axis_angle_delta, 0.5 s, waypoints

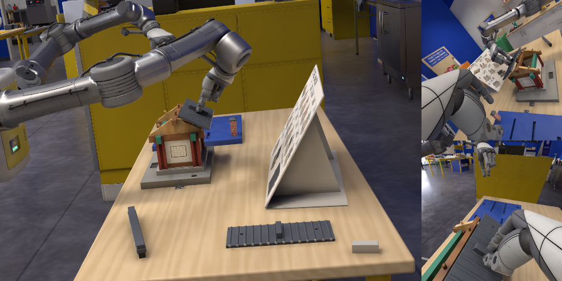R 655 29 164, -51 7 -86, 11 99 1, 0, tips 17 38 134, 17 60 136, 7 48 68, -11 47 60. L 559 380 240, 16 -22 -96, -55 79 -28, 28, tips 14 -20 134, 17 -81 135, 7 -47 80, -11 -43 71. Base. Camera 670 -1641 536, 0 96 -27, 99 -3 -11

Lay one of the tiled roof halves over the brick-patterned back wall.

right position: -0.5 0.1 -0.8; rotation: 0.23 -0.57 0.78 0.6; thumb: 0.2 3.0 -1.3; index: 0.6 -3.2 -1.7; middle: 0.0 0.0 0.0; ring: 0.0 -0.1 0.0
left position: 0.0 0.0 0.0; thumb: 0.0 0.0 0.0; middle: -0.1 0.0 0.0; ring: 0.0 0.0 0.0
base: 0.0 0.0 0.0
